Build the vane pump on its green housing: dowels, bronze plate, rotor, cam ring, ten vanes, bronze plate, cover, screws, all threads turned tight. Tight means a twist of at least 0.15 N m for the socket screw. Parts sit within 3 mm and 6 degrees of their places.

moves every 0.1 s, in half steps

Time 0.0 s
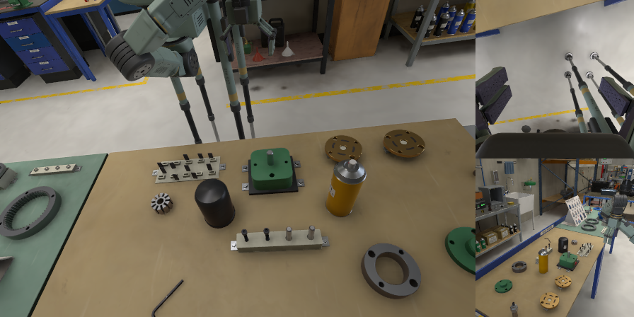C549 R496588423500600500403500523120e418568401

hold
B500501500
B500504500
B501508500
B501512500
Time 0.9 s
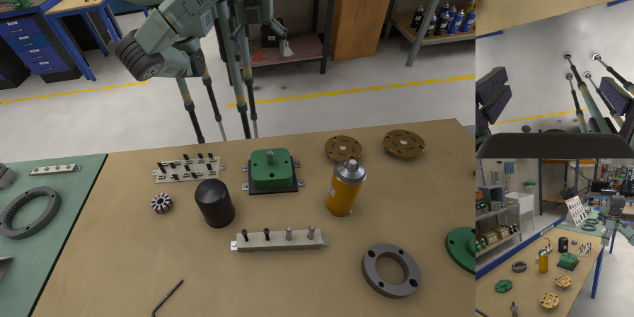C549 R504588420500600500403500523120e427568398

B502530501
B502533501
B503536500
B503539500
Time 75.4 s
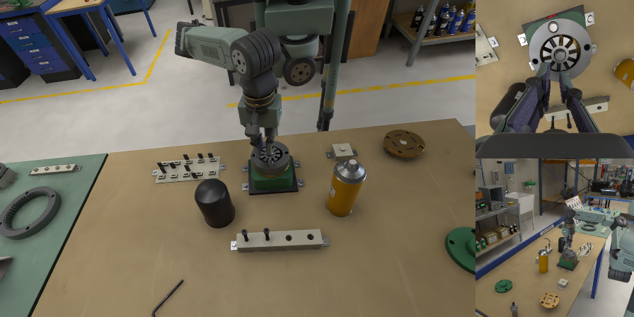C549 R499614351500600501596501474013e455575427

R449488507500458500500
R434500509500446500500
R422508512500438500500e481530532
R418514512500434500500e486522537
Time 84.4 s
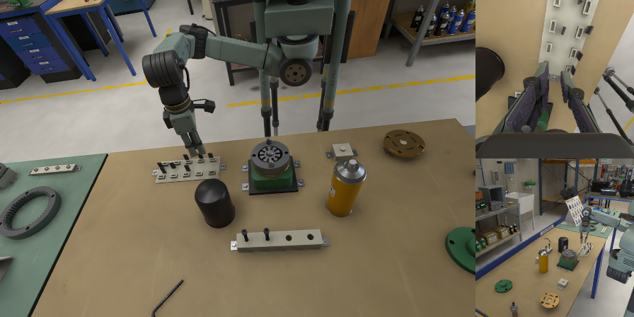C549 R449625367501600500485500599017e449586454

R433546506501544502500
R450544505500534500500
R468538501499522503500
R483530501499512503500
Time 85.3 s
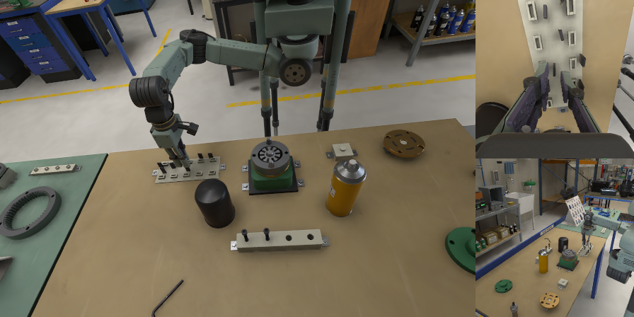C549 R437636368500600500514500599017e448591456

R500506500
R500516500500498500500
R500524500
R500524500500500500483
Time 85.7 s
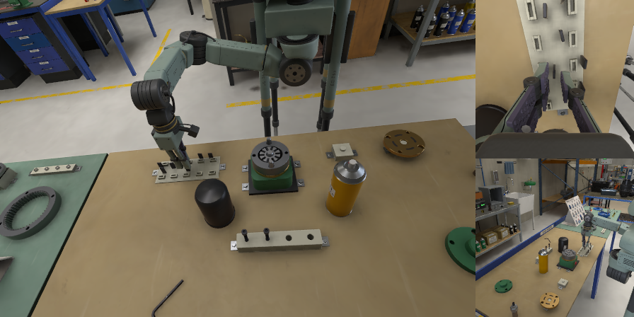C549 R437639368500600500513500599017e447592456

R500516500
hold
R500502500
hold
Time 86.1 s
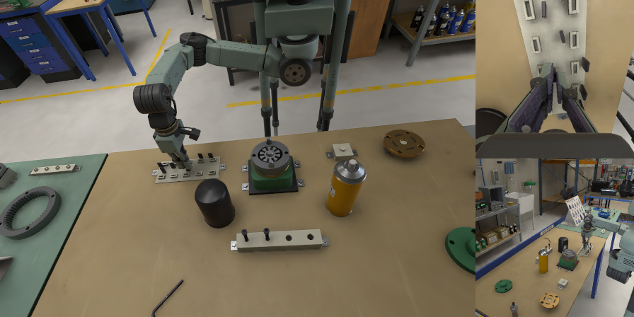C549 R437641368500600500513500599004e447593457

hold
hold
R500492500
R500478500
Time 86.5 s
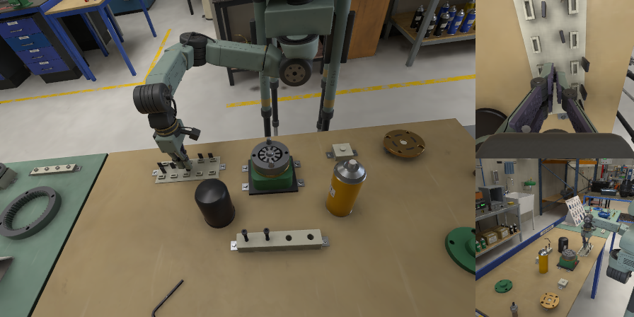C549 R437641368500600500513500599003e447593457

R508464499500492500500
R517456495500482500500
R531454491500468500500
R545454489500456500500
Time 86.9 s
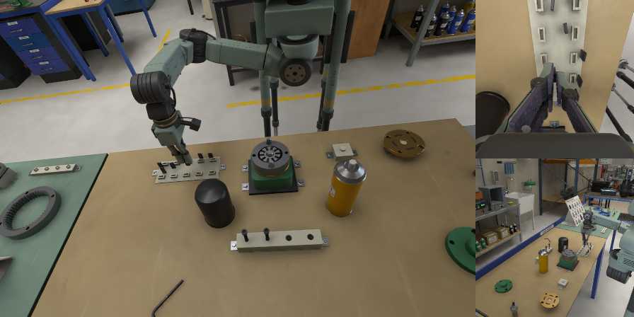C549 R440633367500600500501500600003e448589455

R557454486500446500500
R565456484502440499500
R571458482502436499500e503482472
R573462481500436500500
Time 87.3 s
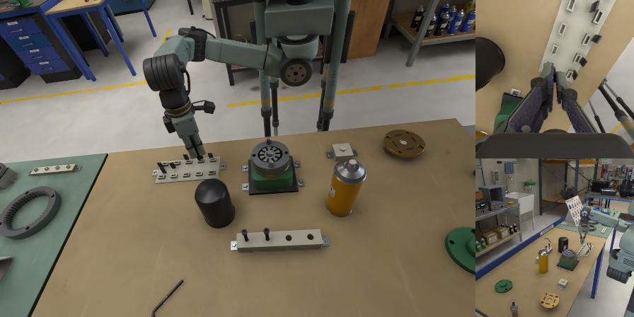C549 R453623364500600500460500592003e448586451

R575464482499436498500
R577468481501436497500e504488463
R578470479502436499500e512466468
R578470479500436500500e513466466
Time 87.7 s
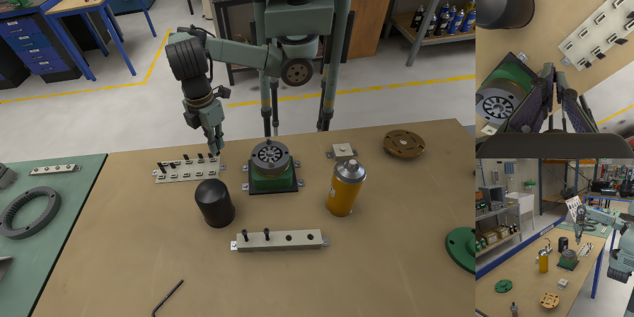C549 R469616360500600500423500564003e450582444

R579474481500436500500e508482459
R581480480499436498500
R583482479499434498500
R579486481502436499500
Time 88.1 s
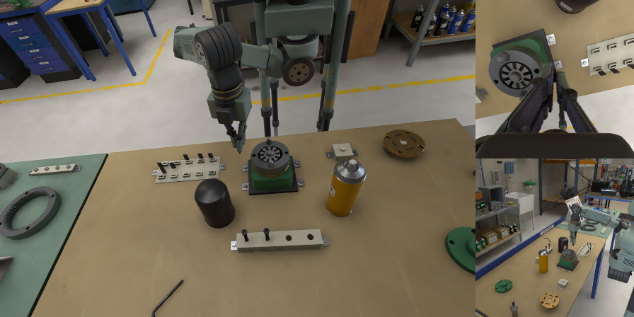C549 R485611356500600500403500523003e451580434

R577492481500440500500
R571500482500446500500
R561508484499454498500
R549518487501462497500e505510463
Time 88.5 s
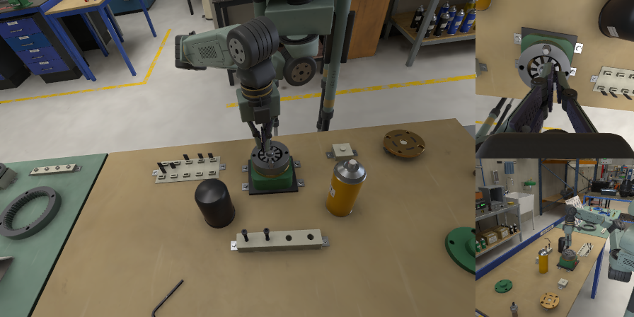C549 R500611352500600500401500483003e453582422

R532524493500474500500
R518526496500486500500
R507520497
hold
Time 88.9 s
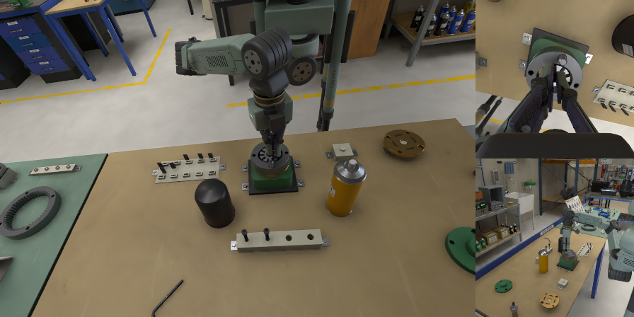C549 R505616351500600500404500471003e453584418

R500502500500500500500
hold
hold
R500502500
R500508500500498500500
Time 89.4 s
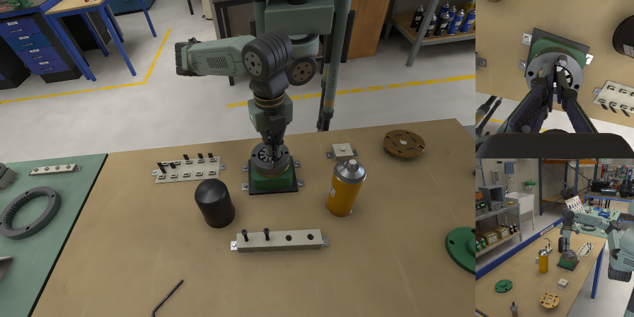C549 R505616351500600500404500471003e453584418

R497512499
R497512499
R499512498
R500512500
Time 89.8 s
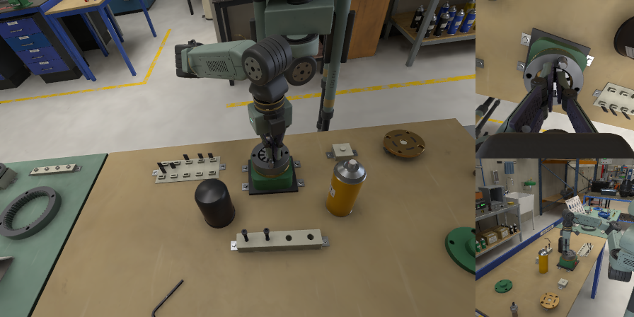C549 R505619351500600500405500470003e452585418

R500512500
R500510500
hold
hold
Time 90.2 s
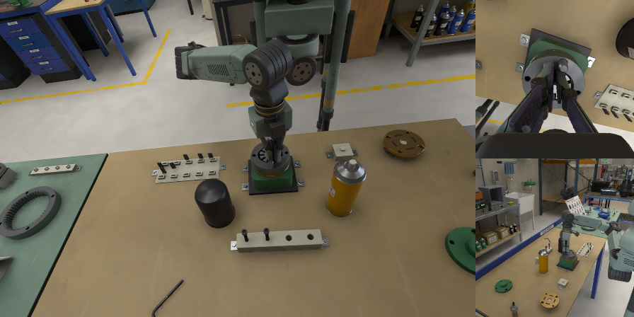C549 R505621351500600500405500470003e452587419

hold
R500500500500500500510
R500500500500500500507
hold
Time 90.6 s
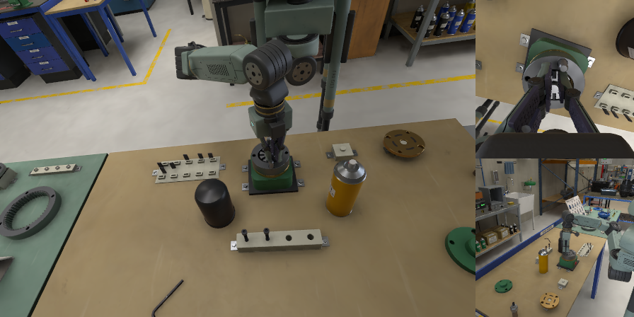C549 R505621351500600500405500470012e452587419

hold
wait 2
R500494500
R500482500
R496470502
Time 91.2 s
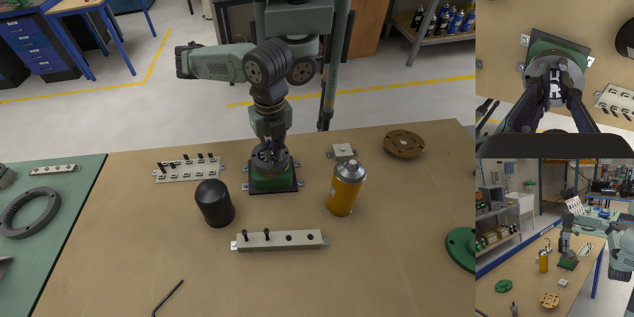C549 R505619351500600500405500470013e452586418

R487466506500506500500
R476468510500514500504
R463478516500526500500
R450488520500536500500
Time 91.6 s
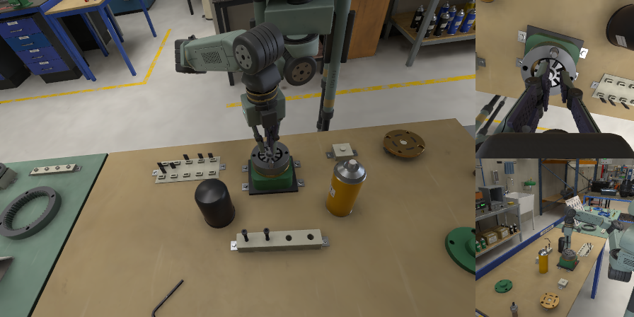C549 R500613353500600500402500480017e452583422

R436494524500548500500e492490560
R427500528500556500500e491490569
R422506532500560500500e492494571
R420510533500562500500
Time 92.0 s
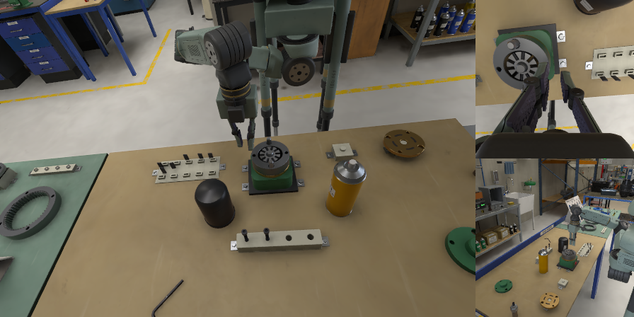C549 R486613358500600500401500517017e450582435

R419514534501564502500
R420516531501562502500
R421518530500560500500
R422520532500562500500
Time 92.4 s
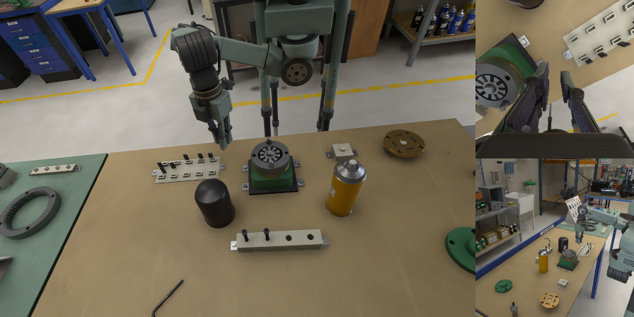C549 R469616365500600500419500558017e450582448

R422524532500564500500e506496554
R424524531501562502500
R424526531501562502500
R423530529500562500500
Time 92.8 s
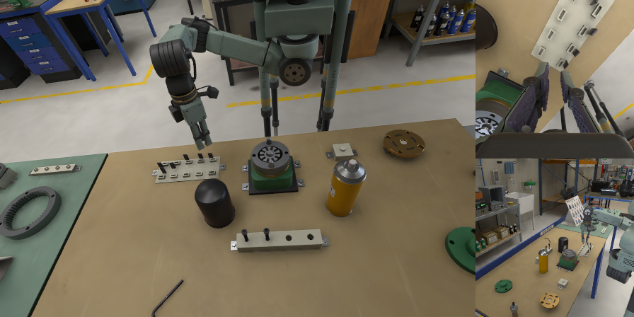C549 R453621371500600500452500588017e451582459

R425534528500562500500
R431534528501558502500
R437534526499554503500
R448534521499546503500
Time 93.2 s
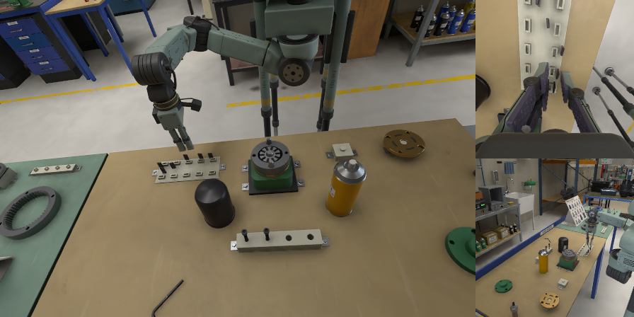C549 R439628377500600500493500600017e451584465

R459534516500536500500
R469534514500528500500
R482530508500516500500
R493520503
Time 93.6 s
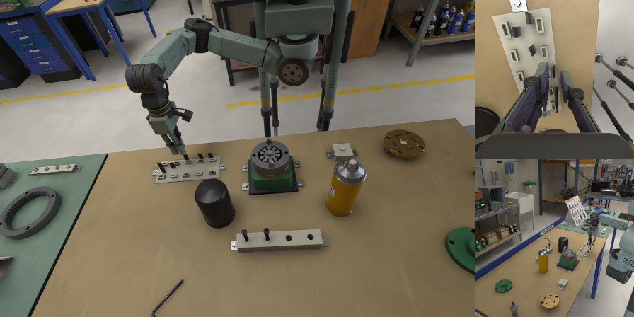C549 R432635380501600500514500599017e451587467

R496510502
hold
R500500500
hold
R502504499
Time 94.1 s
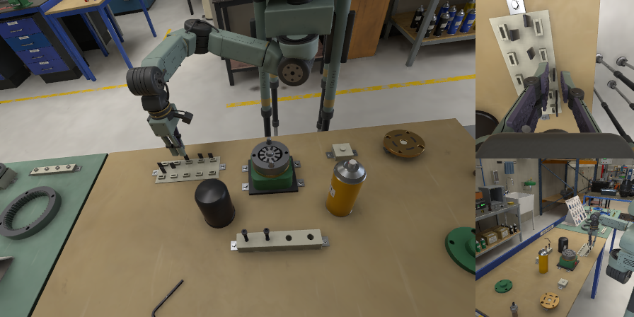C549 R431636380500600500514500599017e451587467

R500514500
R499522498500498500500
R499524498
R500520500500498500483
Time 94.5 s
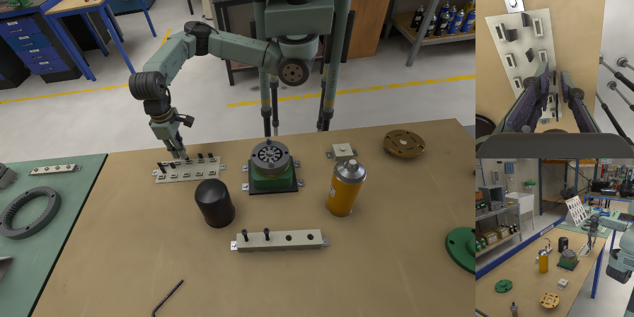C549 R431640380500600500513500599017e450589468

hold
hold
hold
hold
